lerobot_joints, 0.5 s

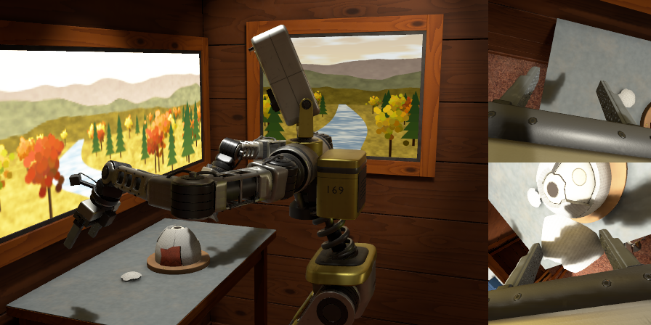R joints 79 38 -77 130 -109 74 -60, 361 -13 180, 26 44 -86, -39 -76 -51, 82. L joints 99 76 -97 106 -106 61 33, 520 380 196, 57 -1 -82, -2 -100 0, 83. Torso joints 356. Base. Camera -340 1465 631, 35 -92 -18, -93 -36 -1
{"right_j1.pos": 79.4, "right_j2.pos": 37.8, "right_j3.pos": -77.1, "right_j4.pos": 130.5, "right_j5.pos": -108.8, "right_j6.pos": 74.0, "right_j7.pos": -59.8, "right_grip.pos": 74, "left_j1.pos": 99.2, "left_j2.pos": 76.0, "left_j3.pos": -97.2, "left_j4.pos": 105.6, "left_j5.pos": -105.6, "left_j6.pos": 60.8, "left_j7.pos": 32.9, "left_grip.pos": 75, "t1.pos": 355.7, "forward.pos": 0.0, "left.pos": 0.0, "turn_left.pos": 0.0}

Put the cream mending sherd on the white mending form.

{"right_j1.pos": 72.3, "right_j2.pos": 47.6, "right_j3.pos": -74.3, "right_j4.pos": 130.2, "right_j5.pos": -110.2, "right_j6.pos": 67.1, "right_j7.pos": -50.7, "right_grip.pos": 65, "left_j1.pos": 99.2, "left_j2.pos": 76.0, "left_j3.pos": -97.2, "left_j4.pos": 105.6, "left_j5.pos": -105.7, "left_j6.pos": 60.8, "left_j7.pos": 32.9, "left_grip.pos": 75, "t1.pos": 355.7, "forward.pos": 0.0, "left.pos": -0.1, "turn_left.pos": 0.0}
